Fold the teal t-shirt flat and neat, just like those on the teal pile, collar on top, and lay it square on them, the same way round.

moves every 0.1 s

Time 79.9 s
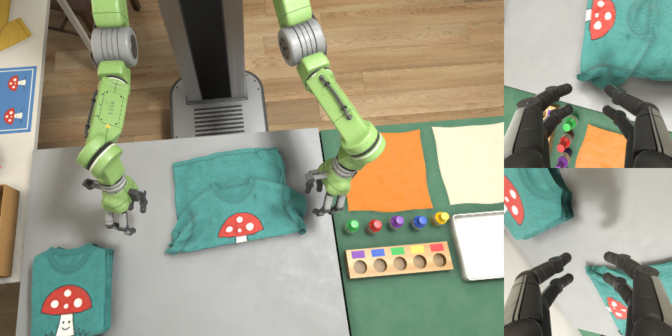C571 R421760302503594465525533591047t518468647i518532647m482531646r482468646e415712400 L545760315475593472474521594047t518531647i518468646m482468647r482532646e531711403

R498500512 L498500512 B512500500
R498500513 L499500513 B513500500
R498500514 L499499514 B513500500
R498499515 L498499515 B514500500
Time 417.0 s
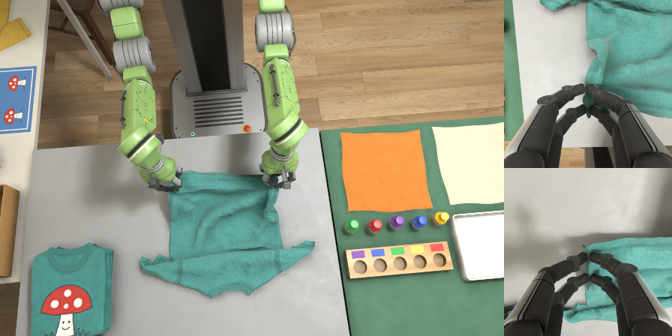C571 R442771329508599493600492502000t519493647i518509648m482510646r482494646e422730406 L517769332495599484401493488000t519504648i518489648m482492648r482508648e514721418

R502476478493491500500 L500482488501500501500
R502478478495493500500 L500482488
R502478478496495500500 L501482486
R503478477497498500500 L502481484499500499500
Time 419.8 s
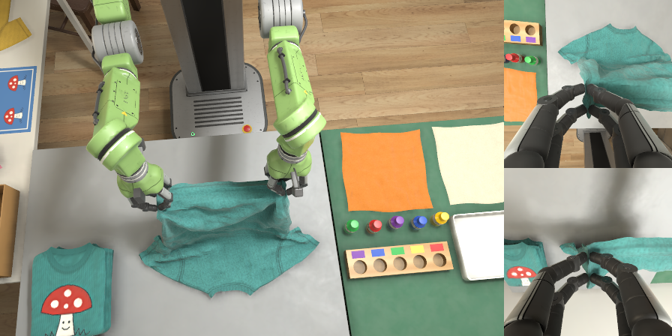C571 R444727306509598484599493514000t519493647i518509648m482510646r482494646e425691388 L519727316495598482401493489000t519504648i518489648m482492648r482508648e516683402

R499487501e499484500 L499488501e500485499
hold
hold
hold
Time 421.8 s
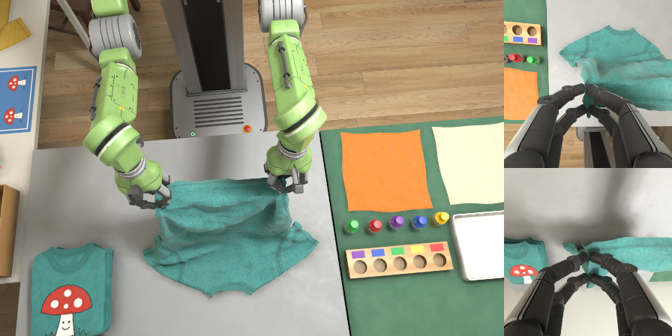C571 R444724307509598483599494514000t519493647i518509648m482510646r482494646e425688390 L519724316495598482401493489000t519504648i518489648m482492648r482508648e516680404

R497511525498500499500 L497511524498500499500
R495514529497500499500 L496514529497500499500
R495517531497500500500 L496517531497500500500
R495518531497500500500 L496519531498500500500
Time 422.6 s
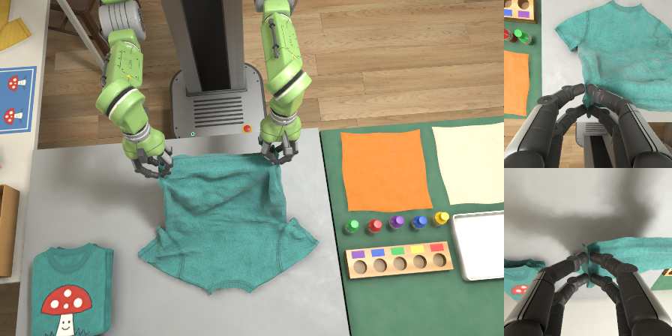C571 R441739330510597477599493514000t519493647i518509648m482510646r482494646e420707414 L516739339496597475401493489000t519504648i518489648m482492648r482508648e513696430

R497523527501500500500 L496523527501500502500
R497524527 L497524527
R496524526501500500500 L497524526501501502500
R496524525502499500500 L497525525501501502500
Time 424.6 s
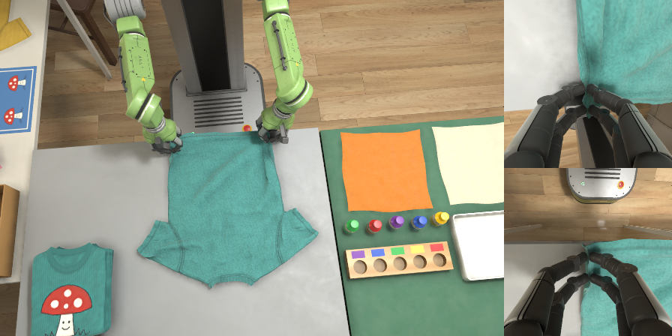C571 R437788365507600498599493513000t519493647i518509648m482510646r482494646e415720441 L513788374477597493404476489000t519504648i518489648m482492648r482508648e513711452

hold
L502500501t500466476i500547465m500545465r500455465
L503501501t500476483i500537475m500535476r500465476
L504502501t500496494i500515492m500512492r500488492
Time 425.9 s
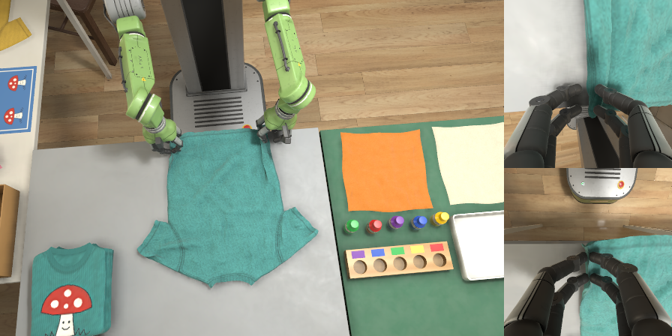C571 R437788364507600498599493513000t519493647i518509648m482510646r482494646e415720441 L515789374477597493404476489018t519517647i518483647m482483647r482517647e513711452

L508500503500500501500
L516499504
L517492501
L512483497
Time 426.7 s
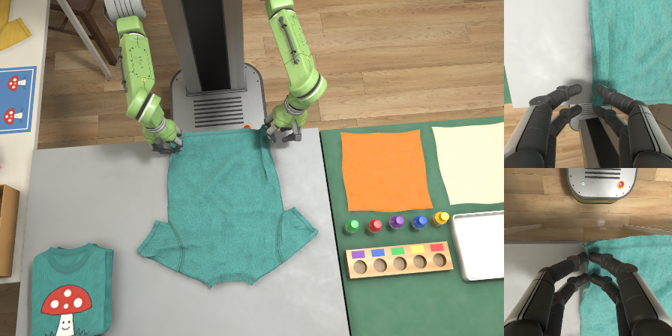C571 R437788365507600498599493513000t519493647i518509648m482510646r482494646e415720441 L521777369479597489403478489018t519517647i518483647m482483647r482517647e514708450

L488482482494499496500
L484483480494499496500
L481485477494498496500
L478487475494498496500
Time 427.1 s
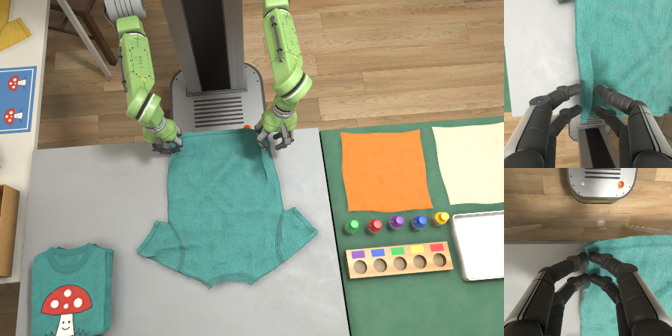C571 R437788365507600498599493513000t519493647i518509648m482510646r482494646e415720441 L514770359486597480402483488018t519517647i518483647m482483647r482517647e513707449

L473490473494499496500
L471492473494499496500
L474495476495499497500
L481497482496499498500
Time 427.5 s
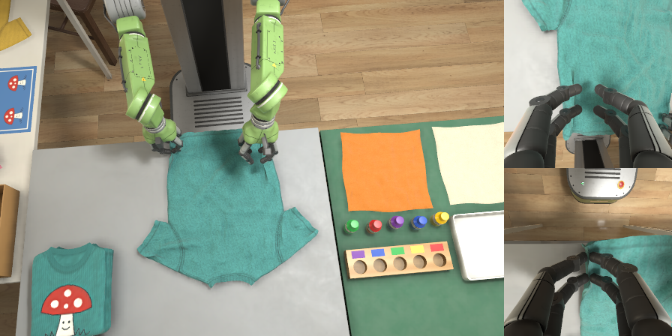C571 R437788364507600498599493513000t519493647i518509648m482510646r482494646e415720441 L504767349491596474402487488018t519517647i518483647m482483647r482517647e511706443

L489499491
hold
R500499501
hold
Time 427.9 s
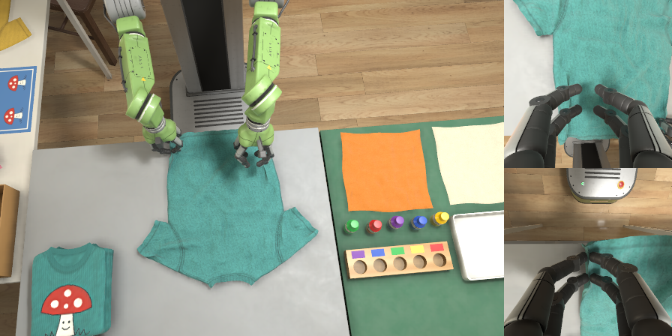C571 R437788365507600498599493513000t519493647i518509648m482510646r482494646e415720441 L501767347492596472402488488018t519517647i518483647m482483647r482517647e510706441

L500499501
R500500501
R500500503 B502499500
R501499504 B503499500
R501499505 B504498500
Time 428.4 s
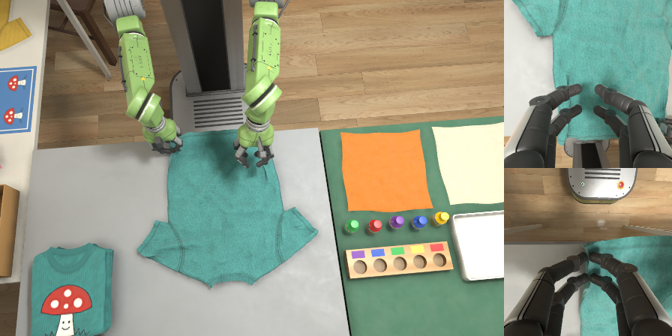C571 R437788365507600497599493513000t519493647i518509648m482510646r482494646e415720441 L501767346491596472402487488018t519517647i518483647m482483647r482517647e510706441

R501500506 B505498500
R502500508 B507497500
R502500509 B508497500
R503500509 B508497500
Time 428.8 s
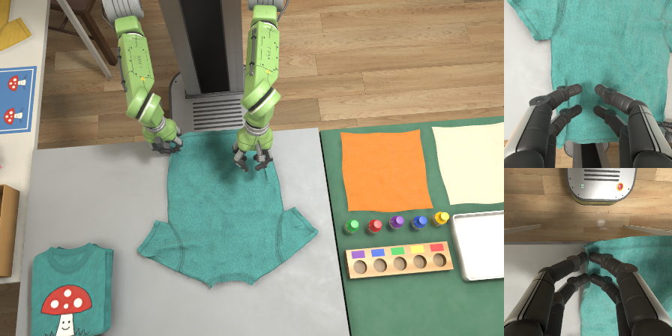C571 R437788365507600497599493512000t519493647i518509648m482510646r482494646e413720441 L500767343491596472402487488018t519517647i518483647m482483647r482517647e509706438

R503500510 B509496500
R503499512 B510496500
R503499513 B511495500
R503500514 B512495500
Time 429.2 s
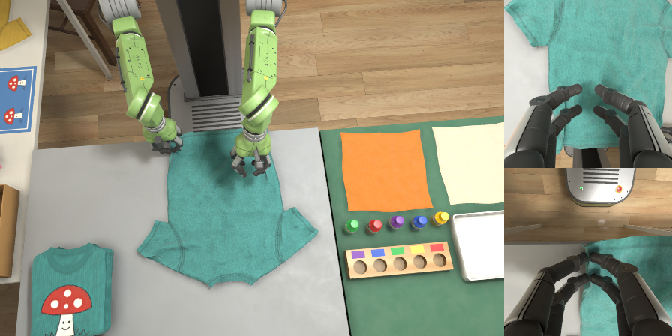C571 R437788365507600497599493512000t519493647i518509648m482510646r482494646e411720441 L499767339491596472402487488018t519517647i518483647m482483647r482517647e508706434

R504500514 B513495500
R504500514 B514495500
R504499515 B514494500
R504499516 B515494500
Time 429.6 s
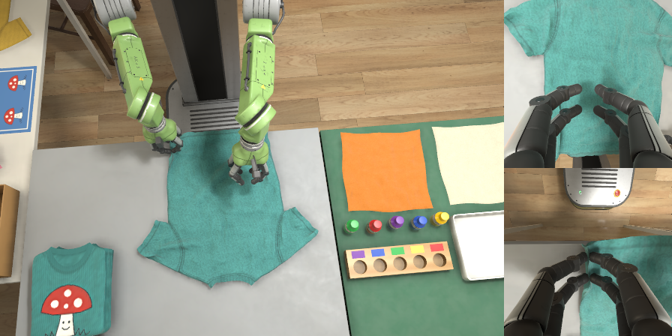C571 R437788365507600497599493513000t519493647i518509648m482510646r482494646e408720439 L497767333491596472402487488018t519517647i518483647m482483647r482517647e506706428

R504500517 B515494500
R505500518 B516493500
R505500517 B516493500
R504500517 B516493500
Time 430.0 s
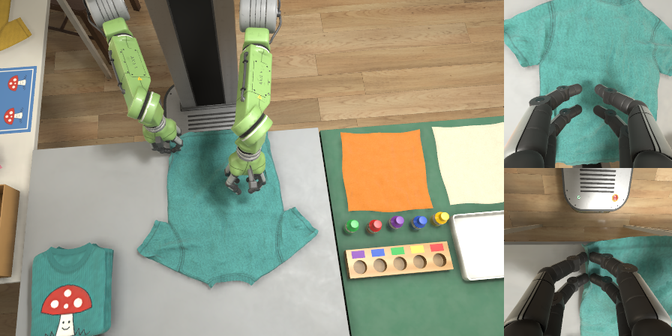C571 R437788365507600497599493513000t519493647i518509648m482510646r482494646e403720438 L495767327491596472402487488018t519517647i518483647m482483647r482517647e504706421

R504499517 B516494500
R505500518 B516494500
R505500517 B516494500
R505500518 B516493500
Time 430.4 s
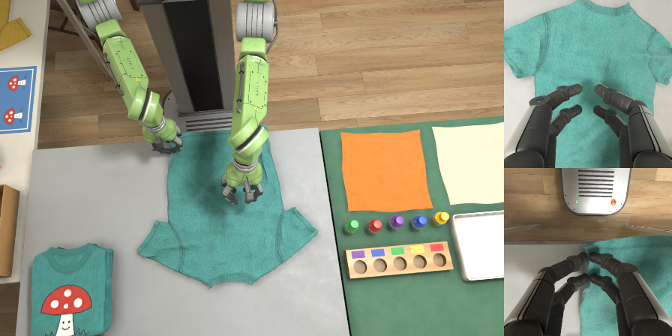C571 R437788365507600497599493513000t519493647i518509648m482510646r482494646e398719435 L493767319491596472402488488018t519517647i518483647m482483647r482517647e502706414

R504499517 B515493500
R504500517 B515494500
R504499516 B515494500
R504500516 B515494500
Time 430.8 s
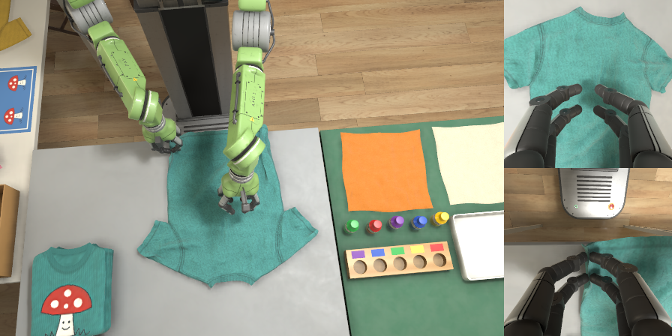C571 R437788365507600497599493513000t519493647i518509648m482510646r482494646e392718432 L490767312491596472402488488018t519517647i518483647m482483647r482517647e500706407

R505500514 B514494500
R504500514 B513495500
R503499514 B512495500
R503499513 B511495500
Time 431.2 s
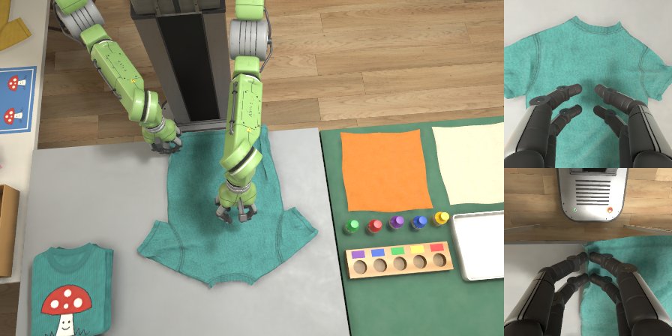C571 R437788365507600497599493513000t519493647i518509648m482510646r482494646e387717428 L489767306491596472402488488018t519517647i518483647m482483647r482517647e498706401

R504500513 B510496500
R503500511 B510496500
R503499509 B509496500
R503499508 B508497500
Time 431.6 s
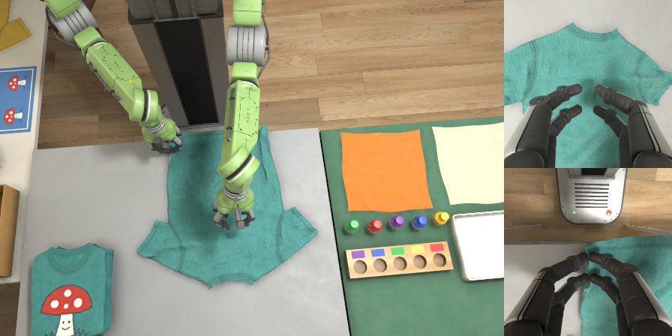C571 R437788365507600497599493513000t519493647i518509648m482510646r482494646e383717425 L487767302491596472402488488018t519517647i518483647m482483647r482517647e497706397

R502500508 B506498500
R501500507 B505498500
R501500506 B504498500
R501499505 B503498500
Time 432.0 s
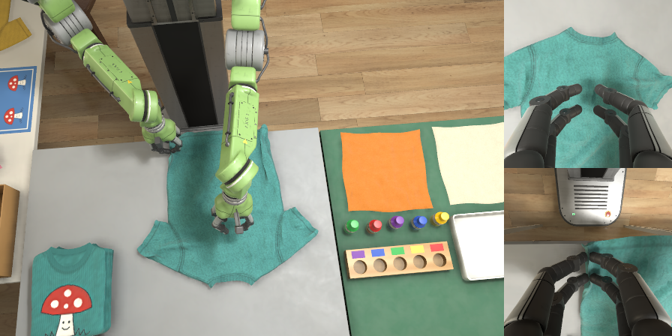C571 R437788365507600498599493513000t519493647i518509648m482510646r482494646e380716423 L487767300491596472402488488018t519517647i518483647m482483647r482517647e496706394

B502499500
hold
R500500501
hold
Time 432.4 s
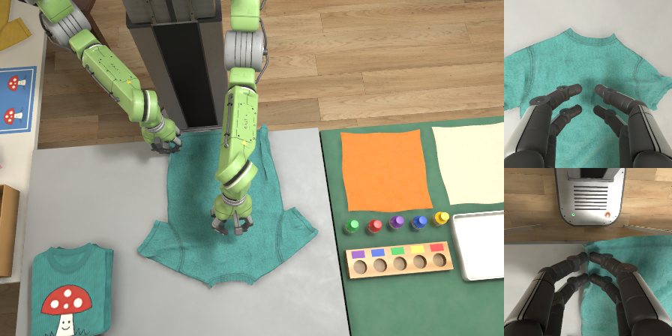C571 R437788365508600498599493513000t519493647i518509648m482510646r482494646e380716422 L486767299491596472402488488018t519517647i518483647m482483647r482517647e496706394

hold
hold
hold
L491499498t500502500i500498500m500498500r500502500
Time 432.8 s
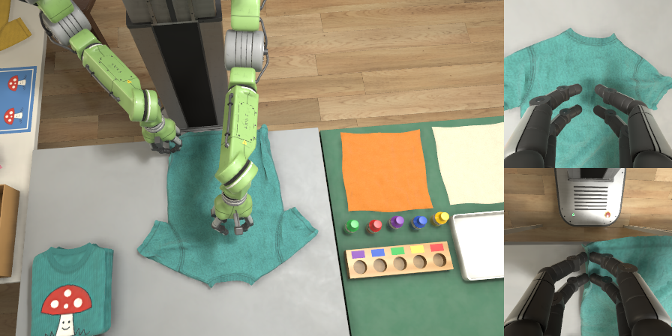C571 R437788365508600498599493513000t519493647i518509648m482510646r482494646e380716422 L487767299491596472402488488018t519517647i518483647m482483647r482517647e496706394

R500500501500500499500 L482500494499499500500
R500500501501500498500 L472500490499498500500i500498500m500498500r500502500
R499500500501500497500 L465499488498497501500
R499499500501500497500 L461500488498497501500
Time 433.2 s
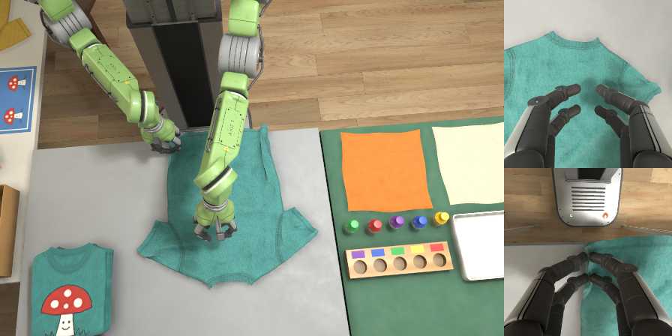C571 R437788365510599499599490512000t519493647i518509648m482510646r482494646e380716423 L476767295492595470402487485021t519519647i518481647m482481647r482519647e493706390

R499500501501500497500 L461500489498497501500
R500500501501500498500 L461500489498497501500
R500500501501499498500 L461501490498497501500
R500499500501499497500 L462500491498497501500
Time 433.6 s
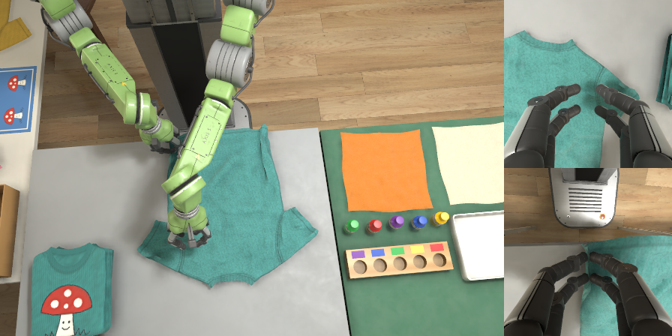C571 R437788365514599501598486513000t519493647i518509648m482510646r482494646e381716424 L457768289493594467403486480022t519519647i518481647m482481647r482519647e488704383

R500500500501500497500 L463501492498497501500
R500500501501500497500 L464501493
R500500501501500498500 L464503493499498501500
R500499501502500498500 L464507494
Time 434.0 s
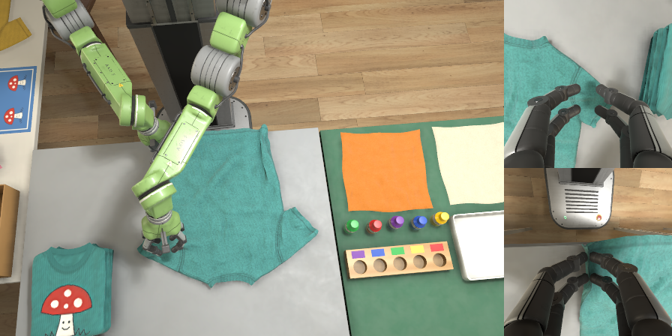C571 R437788365518598502598482512000t519493647i518509648m482510646r482494646e382716426 L441769286493594466404485477022t519519647i518481647m482481647r482519647e480702377

R500499500502500498500 L464512495499500500500
R500500500502500498500 L465517495
R500500500502500498500 L466520496
R500500500501500498500 L473517498
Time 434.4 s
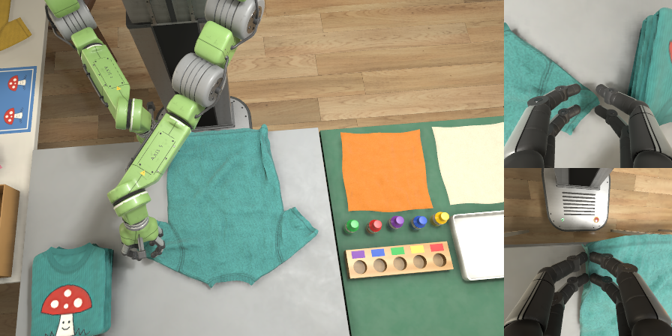C571 R436788364521598505597479512000t519493647i518509648m482510646r482494646e383716426 L428776284494594465404485478022t519519647i518481647m482481647r482519647e471699369

L481512499
R500499502500500499500 L491506500
R501499502
hold
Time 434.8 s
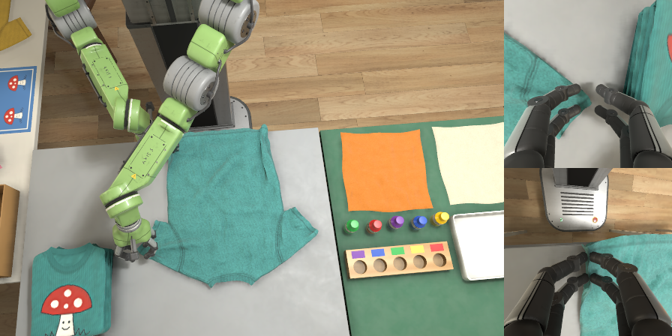C571 R436788365522597505597477512000t519493647i518509648m482510646r482494646e384716427 L422780283493594465404485478022t519519647i518481647m482481647r482519647e467697366

L501499501
hold
hold
L499502500499502498500
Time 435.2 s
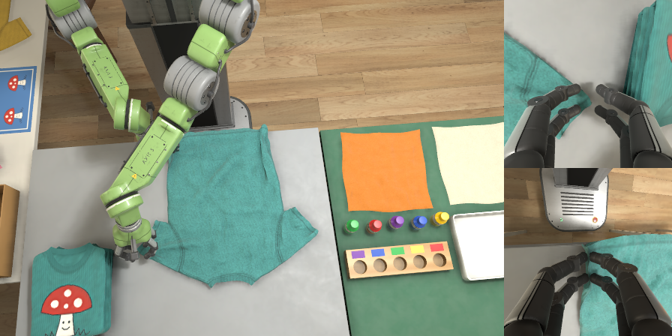C571 R436788364522597505597477512000t519493647i518509648m482510646r482494646e384716427 L422780283493593465404485478022t519519647i518481647m482481647r482519647e467697366

L497505499499504496500
L496509499498506494500
L496512499497508494500
L498514500498506495500
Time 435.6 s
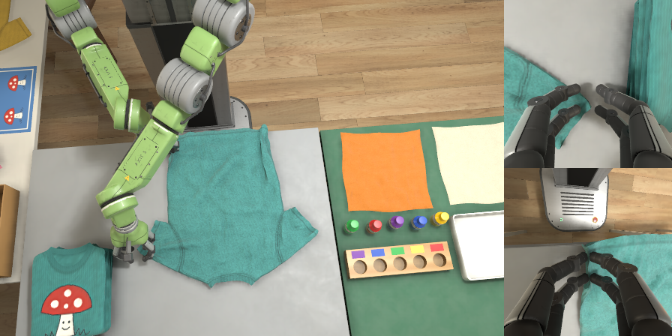C571 R436788364522597505597477512000t519493647i518509648m482510646r482494646e384716427 L421785282498593463401493488022t519519647i518481647m482481647r482519647e463696364

L499513501
L500511501
L501508501
L501503501
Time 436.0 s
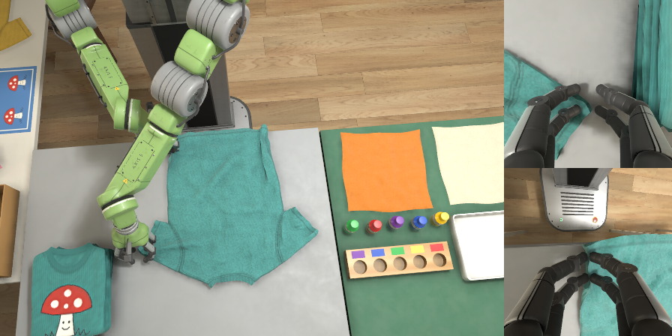C571 R436788364522597505597477512000t519493647i518509648m482510646r482494646e384716427 L420789282499593462401494488022t519519647i518481647m482482647r482519647e461695361

hold
Lm500499500
L501501501
hold
Lm500498501
Lt500497500i500503500m500501501r500497500
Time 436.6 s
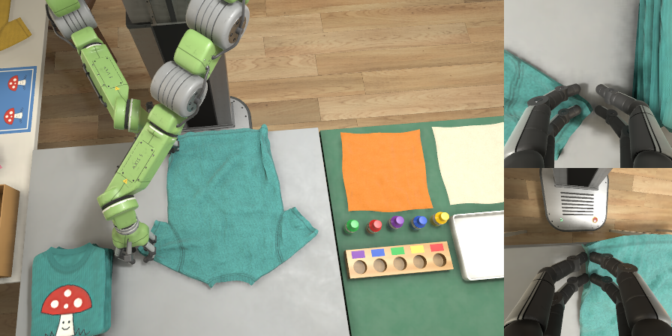C571 R436788365522597505597477512000t519493647i518509648m482510646r482494646e384716427 L420789282499593463401494488022t519519647i518481647m482482646r482519647e461695361

Lt500495500i500505500m500503501r500495500
L502501502499501500500t500495500i500505500m500504501r500495500
L503502502t500495500i500505500m500504500r500495500
Lt500495500i500505500m500504500r500495500
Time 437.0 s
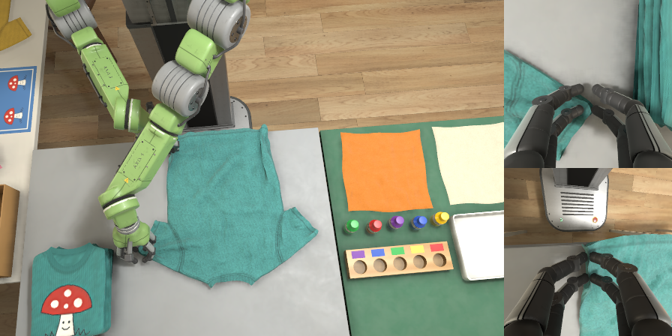C571 R436788365522597505597477512000t519493647i518509648m482510646r482494646e384716427 L421789282498592462401494489011t519513647i518486647m482486646r482514647e461695362

Lt500495500i500505500m500504500r500495500
L501502502t500495500i500505500m500504501r500495500
Lt500495500i500505500m500503501r500495500
Lt500495500i500505500m500503501r500494500
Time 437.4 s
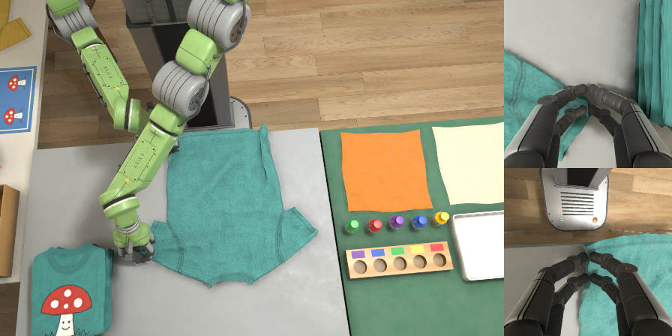C571 R436788365522597505597477512000t519493647i518509648m482510646r482494646e384716427 L421789282498592462401494489000t519506647i518492647m482491646r482509647e461695362

Lt500495500i500506500m500504501r500494500
Lt500494499i500507499r500493499
Lt500497499i500504498m500502499r500495498
Lt500489495i500516492m500514494r500483492
Lt500478487i500531481m500529483r500468481
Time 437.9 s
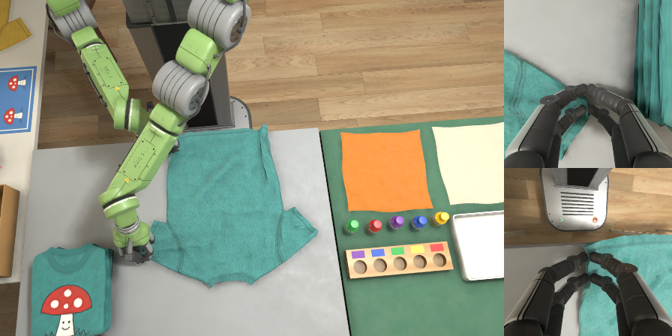C571 R436788365522597505597477512000t519493647i518509648m482510646r482494646e384716427 L421789282498592462401494489000t519505648i518493648m482491647r482507648e461695362

Lt500469479i500543468m500541470r500457467
Lt500468477i500545464m500544467r500455463
hold
Lr500455464
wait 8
R501498500 L502496502
R501495500 L503489502
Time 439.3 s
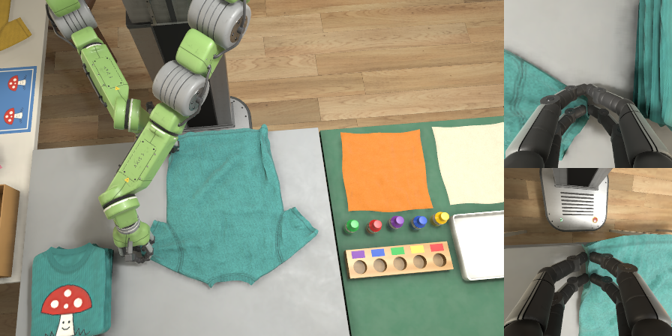C571 R436788365522597505597477512000t519493647i518509648m482510646r482494646e384716427 L421789282498592462401494489000t519503646i518494647m482491647r482506648e462696362

R502492501500500501500 L504479501500500499500
R503490501 L506473501
R504490501 L508471502501500498500
R504490501 L510472503
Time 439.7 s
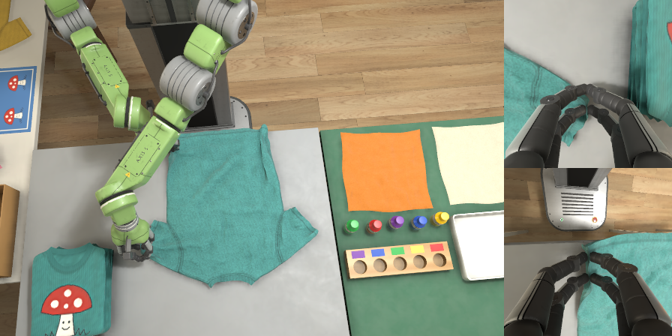C571 R437784364522598505597478512000t519493647i518509648m482510646r482494646e383716426 L423779283500593463401496490000t519503646i518494647m482491647r482506648e465697366

R505491502501500501500 L512473502
R506491501 L515474502500499498500
R507491501 L517475502
R507492501 L519477502501500498500
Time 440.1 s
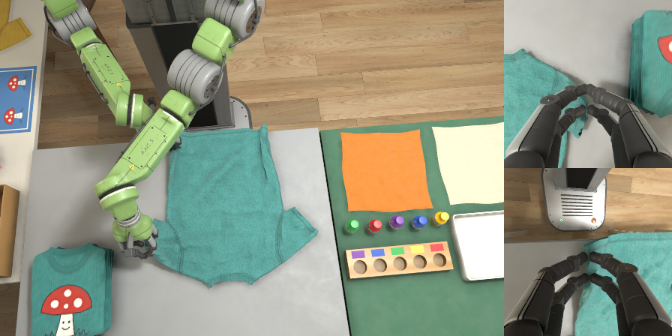C571 R439780364521598506597479511000t519493647i518509648m482510646r482494646e383716424 L429768283502593463401498489000t519503646i518494647m482491647r482506648e470697370

R507493502500499501500 L521479503e511503507
R508493502 L521480503501500498500
R509494502 L522483504
R509495501 L524483503500500498500
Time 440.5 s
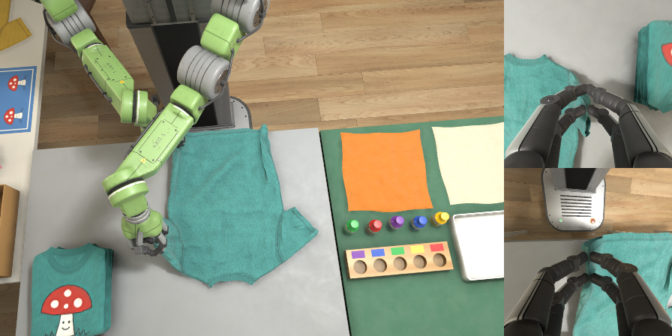C571 R442778365520598506597480512000t519493647i518509648m482510646r482494646e383716422 L438759284504593464401500489000t519503646i518494647m482491647r482506648e474697374

R509496502 L526486503
R509495502500500501500 L526487503501500498500
R508496502 L523490503
R506498501 L516493502
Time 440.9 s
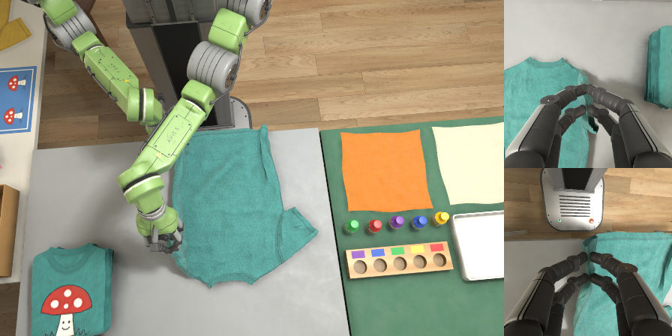C571 R446776365519598506597480512000t519493647i518509648m482510646r482494646e383716419 L447754285506593464401502490000t519503646i518494647m482491647r482506648e479698377

R504499501 L509497502
hold
hold
hold
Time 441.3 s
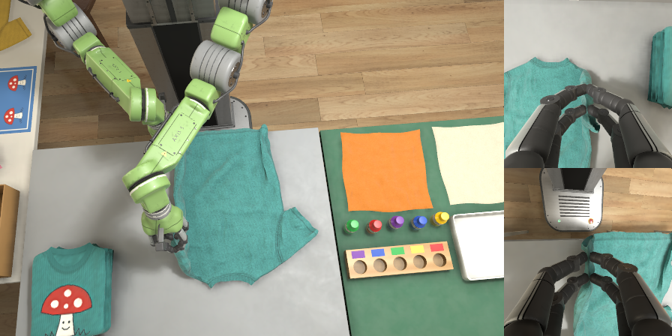C571 R447776365519598506597480512000t519493647i518509648m482510646r482494646e384717419 L451753285506593465401502489000t519503646i518494647m482491647r482506648e480698377

hold
hold
hold
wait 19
R502499501499500500500 L507498502500501501500
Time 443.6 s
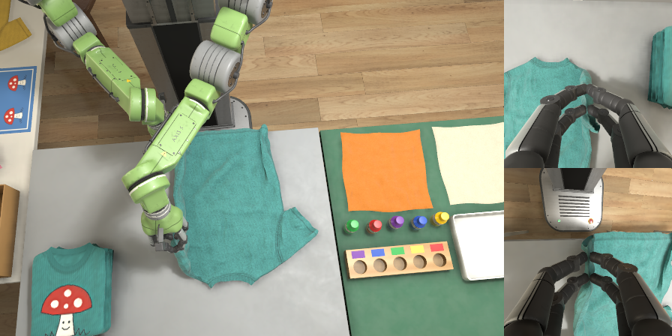C571 R447776365519598506597480512000t519493647i518509648m482510646r482494646e384717419 L450753285506593465401502489000t519503646i518494647m482491647r482506648e480698377

R504499501 L514496502499502502500
R507499502 L522495503499502504500
R509499502 L527495504499503506500
R510499502 L530496504500503506500
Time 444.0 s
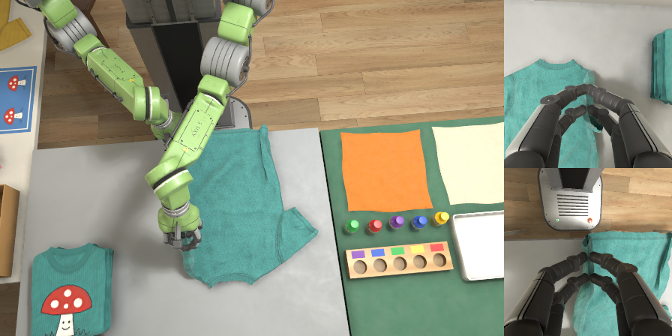C571 R450775365519598505597480512000t519493647i518509648m482510646r482494646e384717417 L460752286498593464400496494000t519503646i518494647m482491647r482506648e486699381

R510500502499500501500 L530498504500503506500
R510500502 L529500503500503504500
R510500502 L528502504500502503500
R509501502 L528503504
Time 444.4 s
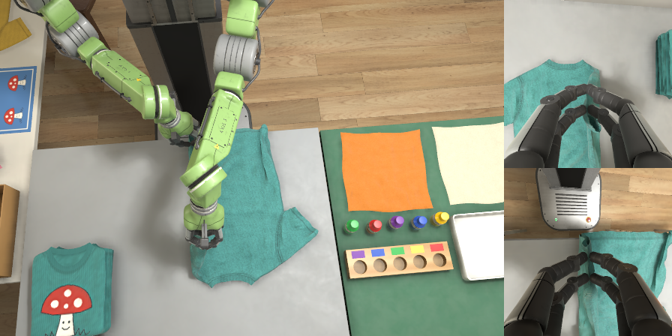C571 R454776366518598505598482512000t519493647i518509648m482510646r482494646e385718414 L471752287492593464401490497000t519503646i518494647m482491647r482506648e491701385

R509503502500500500500 L528507504500501501500
R509504502 L528510504
R509504502 L526511504500501500500
R508504502500500501500 L525513503500501500500
